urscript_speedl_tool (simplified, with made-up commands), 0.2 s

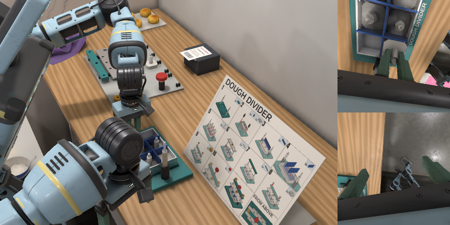R -97 731 593, 0 100 0, -65 0 -76, 110. L -121 878 1036, 0 100 -1, -88 0 -47, 15. Base. Camera 1789, -1 61 79, 100 1 0

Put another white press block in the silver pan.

right: speedl(in_tool([0.000, 0.000, 0.000, 0.00, 0.00, 0.00]), a=5)
right: rq_move(0)
left: speedl(in_tool([-0.001, -0.001, 0.076, 0.00, 0.00, 0.00]), a=5)
left: rq_move(255)
set_base([0.000, 0.000, 0.00])
